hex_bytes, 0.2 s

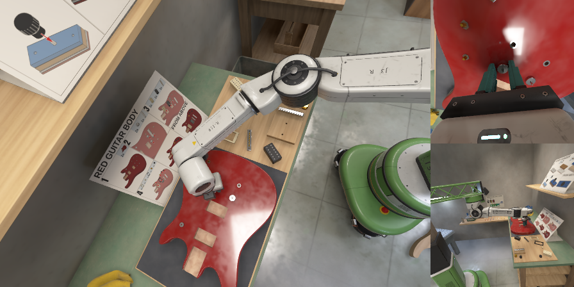R -144 754 121, 0 100 0, 97 0 24, 28. Base. Camera 1678, -17 92 36, 98 18 0

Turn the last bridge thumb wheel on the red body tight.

8007FD8078007FF2ACB31800800800
